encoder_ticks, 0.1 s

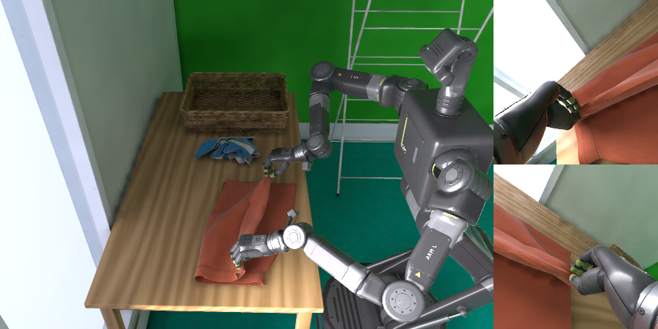R joints 88 42 -115 122 -164 86 -66, 485 -177 84, 31 -7 -95, 91 -26 32, 1, tips 16 44 122, 21 61 126, 3 60 125, -12 54 122, -28 56 109. L joints 41 41 -48 100 20 -51 42, 586 195 63, 31 -5 -95, -93 16 -32, 0, tips 16 -44 122, 18 -59 126, 4 -58 125, -12 -52 122, -28 -54 109. Torso joints 269. Base. Camera 569 1017 1080, 0 -78 -62, -100 0 0
3044,2521,744,3437,179,3027,1296,1,16,44,122,21,61,126,3,60,125,-12,54,122,-28,56,109,2510,2513,1505,3182,2272,1464,2527,0,16,-44,122,18,-59,126,4,-58,125,-12,-52,122,-28,-54,109,269,0,0,2048

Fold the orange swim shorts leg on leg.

3120,2449,592,3445,186,3056,1445,0,19,67,110,20,43,118,4,51,121,-12,54,122,-28,56,109,2482,2520,1509,3188,2239,1502,2537,0,19,-69,109,19,-40,118,5,-50,122,-12,-52,122,-28,-54,109,270,0,0,2048
